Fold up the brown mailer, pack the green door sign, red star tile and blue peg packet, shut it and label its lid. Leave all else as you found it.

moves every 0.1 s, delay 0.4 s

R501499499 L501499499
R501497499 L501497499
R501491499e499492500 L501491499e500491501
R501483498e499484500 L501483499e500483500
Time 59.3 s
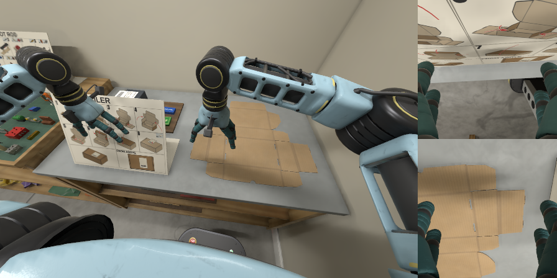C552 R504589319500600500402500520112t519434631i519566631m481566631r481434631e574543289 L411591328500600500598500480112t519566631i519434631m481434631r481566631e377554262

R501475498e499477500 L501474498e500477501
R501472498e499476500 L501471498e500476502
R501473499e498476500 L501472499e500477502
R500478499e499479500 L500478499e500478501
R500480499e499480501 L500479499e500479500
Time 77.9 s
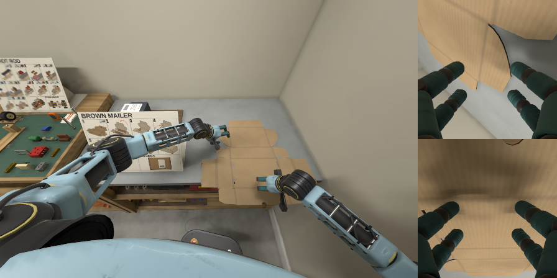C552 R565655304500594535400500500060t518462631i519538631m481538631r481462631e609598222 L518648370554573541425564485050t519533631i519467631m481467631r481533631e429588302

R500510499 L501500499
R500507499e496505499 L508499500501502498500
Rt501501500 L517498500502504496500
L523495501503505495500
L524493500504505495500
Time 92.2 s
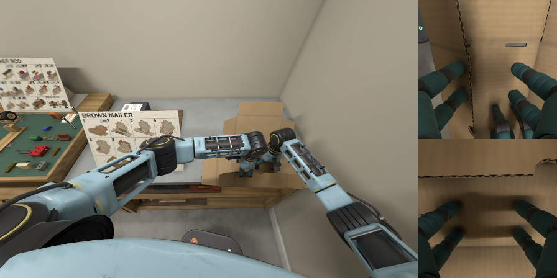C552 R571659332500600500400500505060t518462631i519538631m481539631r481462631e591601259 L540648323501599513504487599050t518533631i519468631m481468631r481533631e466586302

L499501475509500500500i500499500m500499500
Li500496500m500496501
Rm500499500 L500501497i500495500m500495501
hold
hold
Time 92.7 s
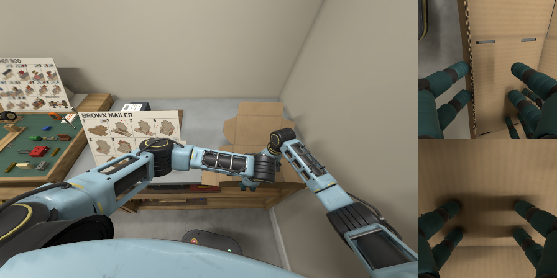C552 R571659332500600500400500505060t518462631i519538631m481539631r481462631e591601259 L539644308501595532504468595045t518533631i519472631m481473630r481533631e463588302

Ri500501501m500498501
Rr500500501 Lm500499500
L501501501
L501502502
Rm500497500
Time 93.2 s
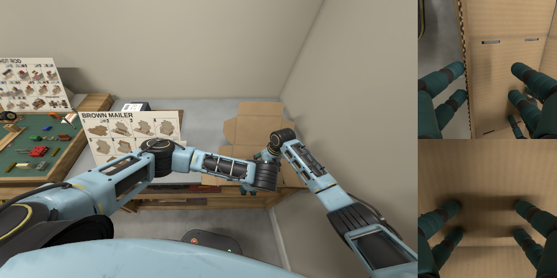C552 R571660332500600500400500504060t519462631i519538631m481539631r481462631e591601259 L539644306501594534503466594050t518533631i519468631m481468631r481533631e464588302

hold
Rt500501501
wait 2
Rm500497500 L488504502496500500500
Rm500496500r500501500 L476507503493500500500
L467510505491500500500
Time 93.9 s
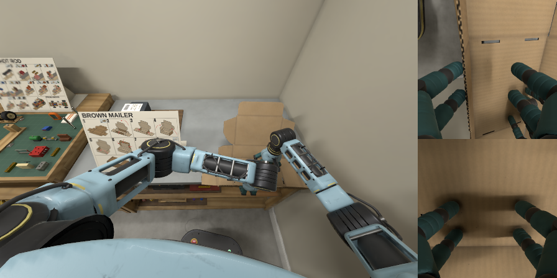C552 R571659332500600500400500504060t519462631i519538631m481539631r481462631e592601259 L539644307501594534503466594051t518533631i519467631m481467631r481533631e464588302

Rt500501500 L465510505490500500500
Ri500502501 L465510505490500501500
Rm500496500 L465510505490500501500
L465510504490500501500
Rr500501500 L467509506490500501500
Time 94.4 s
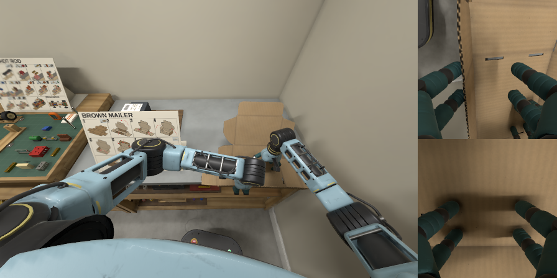C552 R571659332500600500400500504060t519462631i519538631m481539631r481462631e591601259 L531647307501596526504473596051t518533631i519467631m481467631r481533631e457589303

Rm500496500 L474506514492500501500
L484502524495500501500
Rt500502500 L496499531
L506497534499500500500
L515498532500500499500m500503500
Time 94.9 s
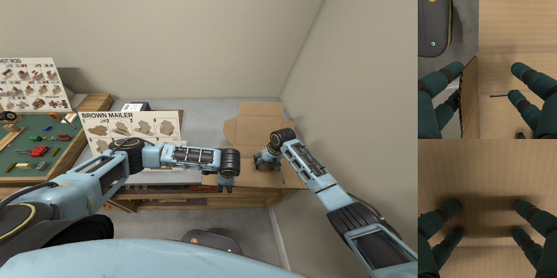C552 R571659332500600500400500504060t519462631i519538631m481538631r481462631e592601259 L516651309501599512504488599051t518533631i519467631m481467631r481533631e441590304

L522499529500500497500
L527501523500500493500m500504499
L530503517500499489500m500504499
L533503507500499487500m500504499
Rr500502500 L534503499500500489500
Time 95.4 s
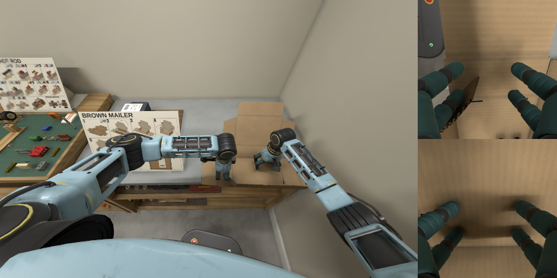C552 R571659332500600500400500504060t519462631i519538631m481538631r481462631e592601259 L516651322501600508504492600051t518533631i519467631m481465631r481533631e440587306

L534502490501500492500
L530501485
Rt499502501r500502501 L520501487
L508500494
L490500507m500499501
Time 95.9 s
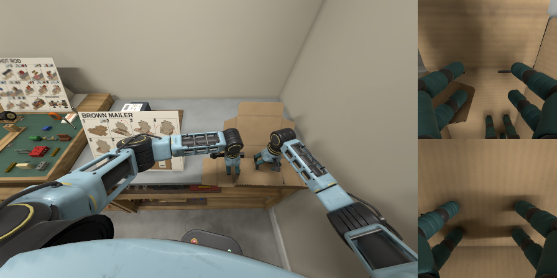C552 R571659332500600500400500504060t519462631i519538631m481538631r481462631e592601259 L531651327516599507503493600051t518533631i519467631m481468630r481533631e448588305

Ri500502500 L474500516500500501500
Rm500498500 L463499516500500505500m500498501
L459498511501500510500
Rr500501500 L458498509503500511500
L458498511505500509500m500499500
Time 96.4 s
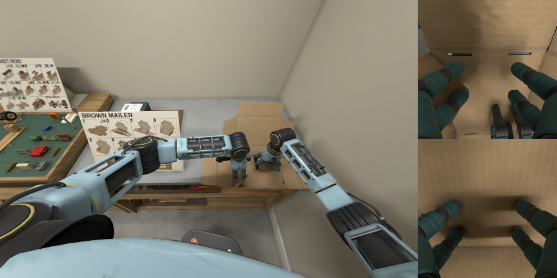C552 R571659332500600500400500504060t519462631i519538631m481537631r481462631e591601259 L534651324518598508502492600051t518533631i519467631m481469631r481533631e452589304

Rm500499501 L458499515506500507500
Rt499501500 L461501519507499506500
L470506527508499505500
Ri500502501 L481510534509500503500
Rm500500501 L491514540510500502500
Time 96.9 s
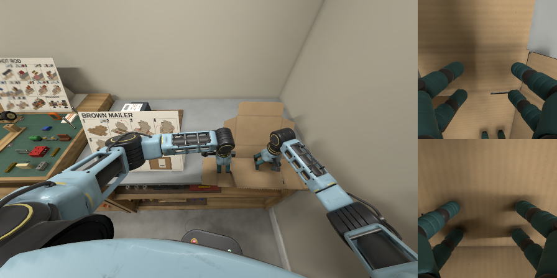C552 R571659332500600500400500504060t519462631i519538631m481537631r481462631e591601259 L516650330507599513503487599051t518533631i519467631m481468631r481533631e440587306

L497514539510500501500
L505511527508500500500
L512507512
Rm500501500 L517504502
L518502497
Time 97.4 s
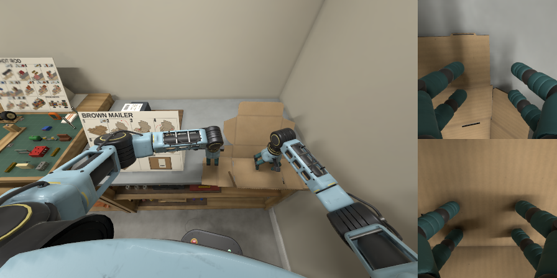C552 R571659332500600500400500504060t518462631i519538631m481537631r481462631e592601259 L505654344501597525504474597051t518533631i519467631m481467631r481533631e434585306

Rt500501500 L513495489500500500500
L507489480499500500500
L505486473498500500500
L507487470497500500500e497497502
L512490469496500500500
